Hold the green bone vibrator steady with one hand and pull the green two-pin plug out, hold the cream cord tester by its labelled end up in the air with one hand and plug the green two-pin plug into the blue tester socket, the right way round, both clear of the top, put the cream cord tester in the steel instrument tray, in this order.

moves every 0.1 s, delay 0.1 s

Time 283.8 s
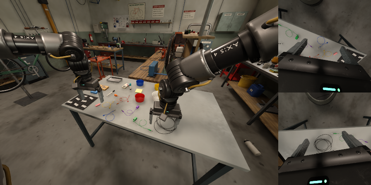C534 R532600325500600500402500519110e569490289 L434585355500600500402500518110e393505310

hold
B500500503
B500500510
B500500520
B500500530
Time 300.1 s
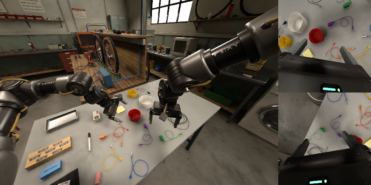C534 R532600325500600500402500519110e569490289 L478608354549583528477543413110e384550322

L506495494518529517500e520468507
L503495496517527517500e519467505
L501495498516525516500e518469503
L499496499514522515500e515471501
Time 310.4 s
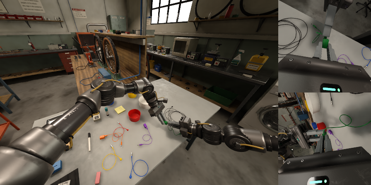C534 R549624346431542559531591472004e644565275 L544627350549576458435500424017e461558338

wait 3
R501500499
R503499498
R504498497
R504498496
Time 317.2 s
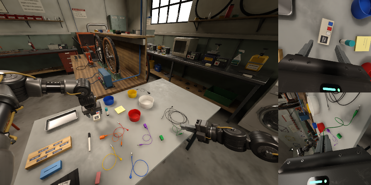C534 R565619337431543559532590472004e654560258 L419633371485594531589500545074e383542321

L498514502
L497527503
L496533503
L497528504
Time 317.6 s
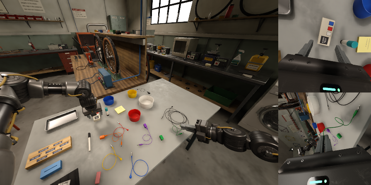C534 R565619337431543559532591472004e654560258 L419637372485594531589500545074e384545322

L498521503e504509504
L498516502
L499509501
hold
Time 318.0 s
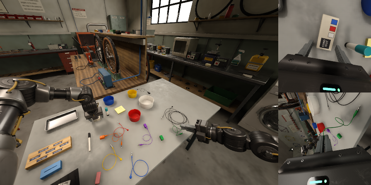C534 R565619337431543559532590472004e654560258 L418647373485594531589500545074e385550323

hold
L500499500500500500460
L500499499500500500460
L500499500500500500460
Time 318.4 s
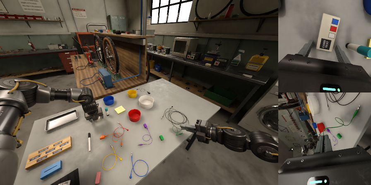C534 R565619337431543559532590472004e654560258 L418648373485594531589500545074e385550323

L500500500500500500460
L500500500500500500460
L500500500500500500490
L500500500500500500490
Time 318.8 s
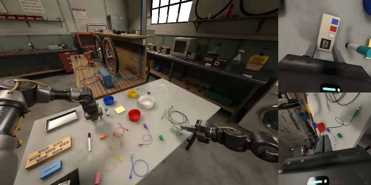C534 R565619337431543559532590472004e654560258 L418648373485594531589500545050e385550323

L500500500500500500490
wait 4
L503488495
L505475489
L509459483
L512451478500501500500
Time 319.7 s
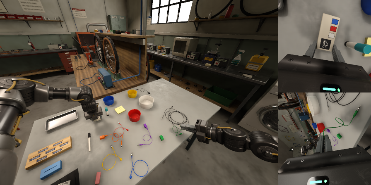C534 R565619337431543559532590472004e654560258 L419644371485594531589499545050e384548322

L519448477499504499500
L528452479497507498500e507468497
L540462482495512497500
L552472484494517495500
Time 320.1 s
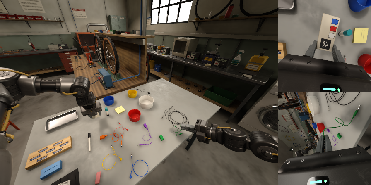C534 R565619337431543559532591472004e654560258 L425625364488594530591499541050e383537320

L559483484494520493500
L563488484494522491500
L563493484495522491500e522496512
L564494484496522491500e522496512
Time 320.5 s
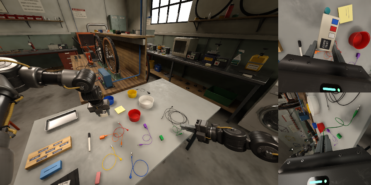C534 R564619337431543559532590472004e654560258 L447617357502597524598493518050e390532323

L564496483497522490500e525501513
L565497483498523489500e525505513
L565499483498523489500e523506513
R496499500 L564499484499522489500
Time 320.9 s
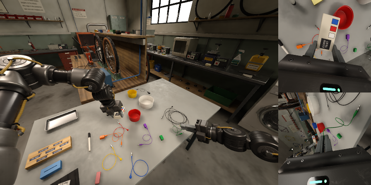C534 R565619337431543559532590472004e654560258 L468615352518597518598483493050e399531328

R480492503 L564500484500522488500
R462485507 L564502484501521488500
R451481508e480492539 L561507484502520488500
R451482509e478490539 L557511485503519488500
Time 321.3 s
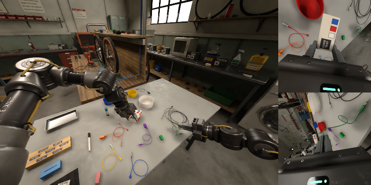C534 R558616338431542559532591472004e651559263 L495615345537592508587468462050e410535333

R460489509e478495534 L549512488503516489500
R471498511e482500527 L539511490502512491500
R481504511e485502521 L523507494501507494500
R487506510 L510502497
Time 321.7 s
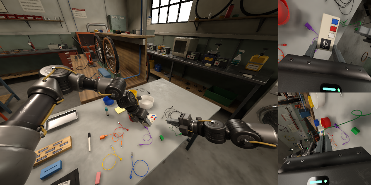C534 R542612342432543559532590472004e644557277 L515619340550586501572459444050e420543337

R492504505 L501500500501501499500
R496501502
hold
hold
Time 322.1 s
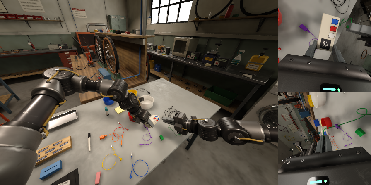C534 R538613344431543559532590472004e640558281 L517620340552585500569458441050e421545337

hold
L500499500
hold
hold
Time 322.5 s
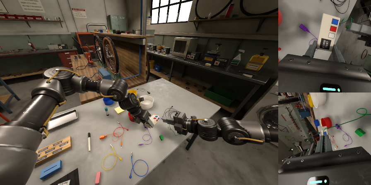C534 R538613344431543559532591472004e640558281 L517620340552585500569458441050e421545338

hold
hold
hold
hold
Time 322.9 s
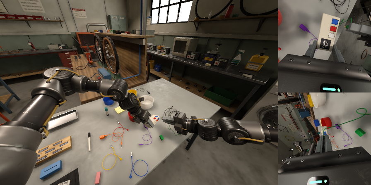C534 R538613344431543559532591472004e640558281 L517620340552585500569458441050e421545338

hold
hold
hold
hold
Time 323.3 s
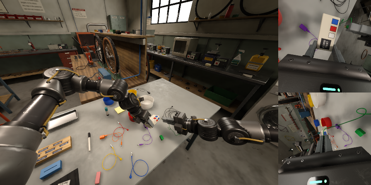C534 R538613344431543559532590472004e640558281 L517620340552585500569458441050e421545338

hold
hold
hold
hold
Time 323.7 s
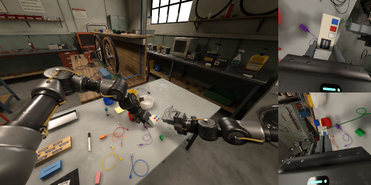C534 R538613344431543559532590472004e640558281 L517620340552585500569458441050e421545338

hold
hold
hold
hold
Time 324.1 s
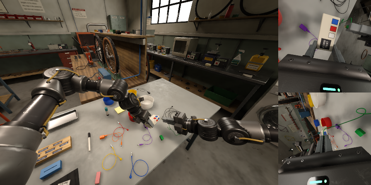C534 R538613344431543559532590472004e640558281 L517620340552585500569458441050e421545338

hold
hold
hold
R497503503
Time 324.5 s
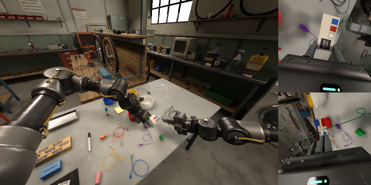C534 R538613344431543559532590472004e640558281 L517620340552585500569458441050e421545338

R494505505
R492506506
R494504506
R495503504
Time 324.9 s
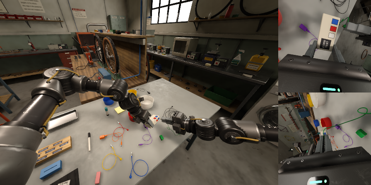C534 R537614346431543559532590472004e638559283 L517620340552585500569458441050e421545338

R497502503
R497502502
R498501502
R498501501
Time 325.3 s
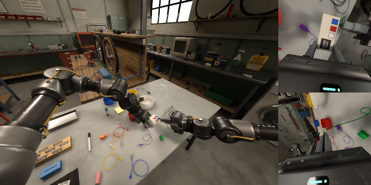C534 R535616348431543559532591472004e637560285 L517620340552585500569458441050e421545338

hold
hold
R499500500
hold
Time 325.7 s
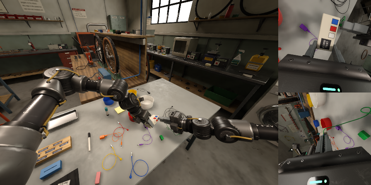C534 R535616348431543559532591472004e637561285 L517620340552585500569458441050e421545338

hold
hold
hold
hold
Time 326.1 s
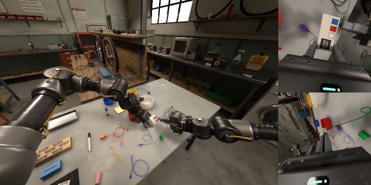C534 R535616348431543559532590472004e637561285 L517620340552585500569458441050e421545338

hold
hold
hold
hold
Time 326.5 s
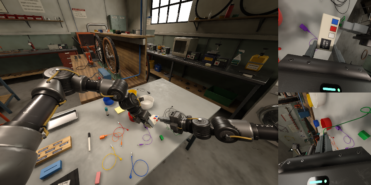C534 R535616348431543559532591472004e637561285 L517620340552585500569458441050e421545338

hold
R498501501
R497501502
R496502503
